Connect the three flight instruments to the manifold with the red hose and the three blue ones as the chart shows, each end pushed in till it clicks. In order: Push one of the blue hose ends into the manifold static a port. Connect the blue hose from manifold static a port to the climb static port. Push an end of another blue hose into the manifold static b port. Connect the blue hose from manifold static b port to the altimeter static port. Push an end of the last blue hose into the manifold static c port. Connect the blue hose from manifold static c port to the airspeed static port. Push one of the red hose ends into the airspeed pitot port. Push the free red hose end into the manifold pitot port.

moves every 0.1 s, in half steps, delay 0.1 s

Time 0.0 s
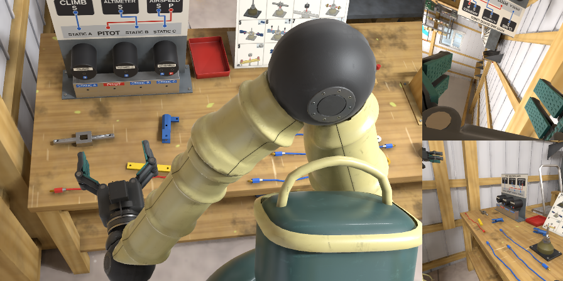C557 R472699371479506597403507478112e542592338

hold
R500502500
R500508500e500508500
R500516500e502516500
R500522500e502524500
R500530500e502530500
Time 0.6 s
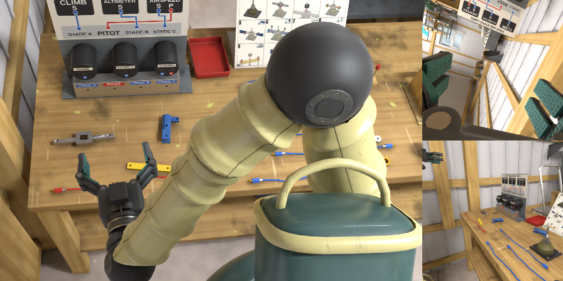C557 R472701371479506597403507478112e542594338

R500538498e500538500
R500544498e496544501
R500550500e490546502
R500548500e492544500
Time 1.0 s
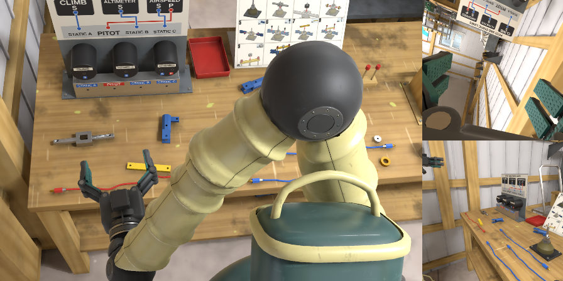C557 R472709371479506597403506478112e542602339

R500542500e498542498
R500540500e500542500
R500542500e500542500
R500542500e500542500
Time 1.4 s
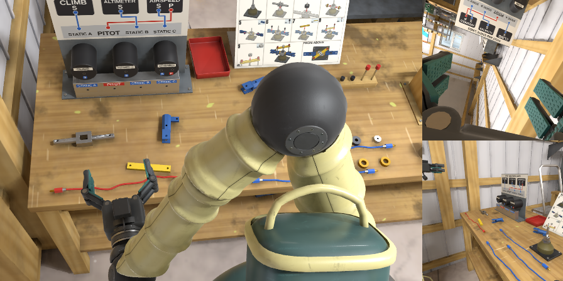C557 R472719371479506597403506478112e540611339

R500540500e502540500
R500540500e500540500
R500540500e500540500
R500538500e502540502
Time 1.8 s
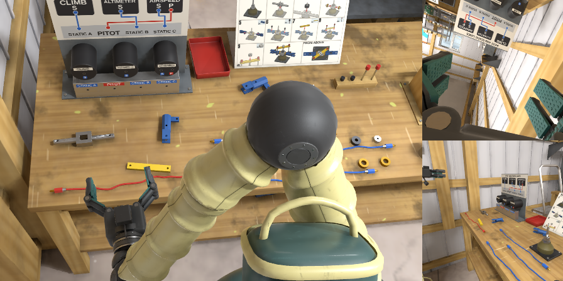C557 R472728371479506597403506478112e540620338

R500540500e500542500
R500540500e500542500
R500540498e500540500
R500538498e502540500
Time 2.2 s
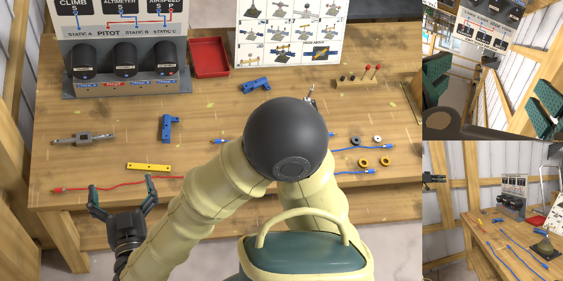C557 R472737371479506597403506478112e540629339

R500542500e500542500
R500542500e500542500
R500542500e498542500
R500540500e500540500
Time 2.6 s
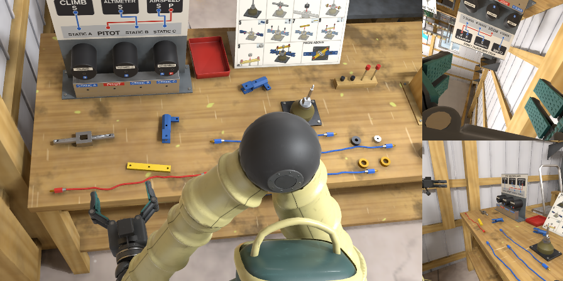C557 R472746371479506597403506478112e540638339

R500538500e502540500
R500540500e502540500
R500542500e500542500
R500542500e500542502
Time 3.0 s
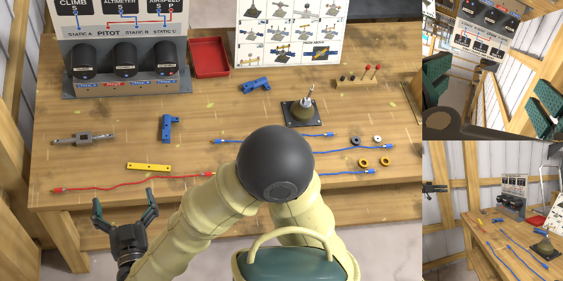C557 R472754371479506597403506478112e541647338

R500538500e502540502
R500540500e500540500
R500542500e498540500
R500540498e500540500
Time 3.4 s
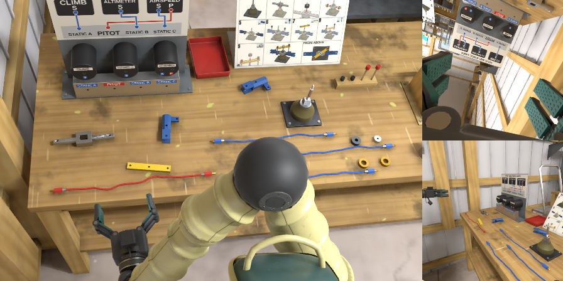C557 R472764371479506597403506478112e541656339

R500538500e502540500
R500540500e502540500
R500540500e502540500
R500534500e506538501
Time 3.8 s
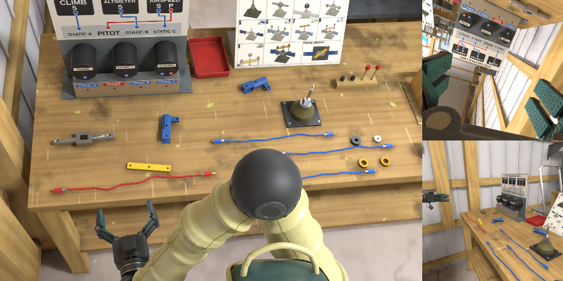C557 R472771371479506597403506478112e541664339

R500526500e512534500
R500520500e508524500
R500512500e502514500
hold
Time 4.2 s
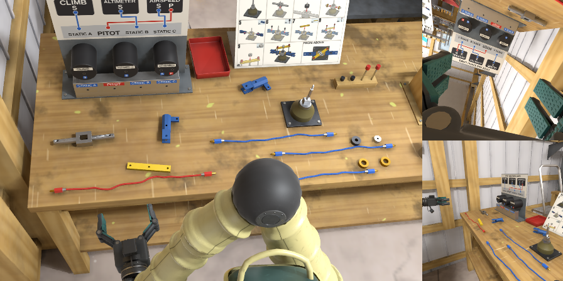C557 R472778371479506598403507478112e542671338

hold
hold
hold
R496502501500498498500
R493502504499498496500
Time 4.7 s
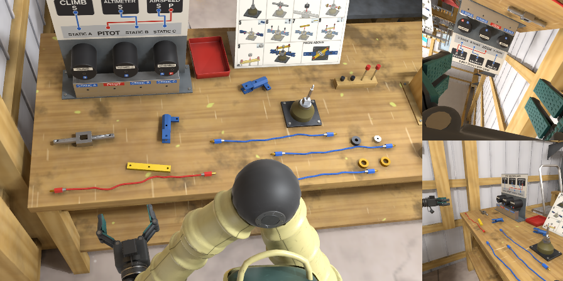C557 R472779371479506597403507478112e542672338

R489502508499496494500
R486502511498494490500
R482502514498492488500e512498508
R477502517497490486500e513496505
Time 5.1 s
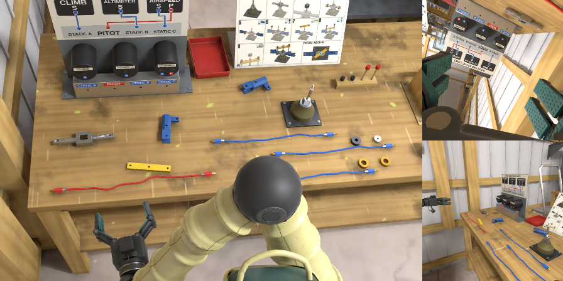C557 R469780373476509597404512475112e543672340

R473502520497488484500e514496509
R470502521496484482500e515496515
R468500523498482480500e518496519
R464500526499482478500e521496520
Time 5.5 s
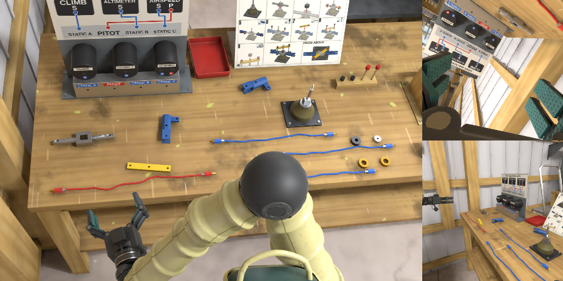C557 R463780377468514594409523465112e546671342

R463500528501478475500e523498522
R461498530502476471500e525496523
R462496532504474471500e528494525
R462496532506470468500
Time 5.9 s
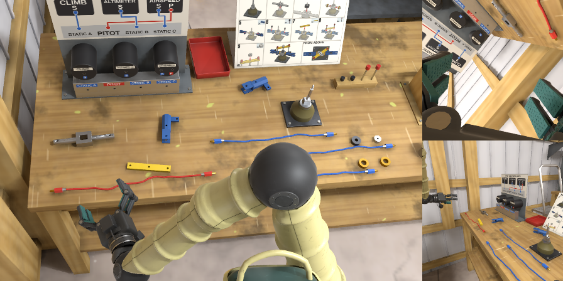C557 R455780384457521588422541452112e550671346

R462496534507468466500
R464494534511466465500
R465494536515464464500
R469494537517462462500e535498534
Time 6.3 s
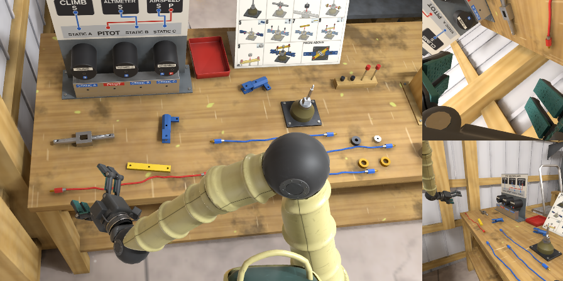C557 R447779392444527578448562441112e556670351

R475496538519460461500e540500537
R482496541523458461500e540502537
R486498542524456460500e540502535
R492500542526454460500e542502534
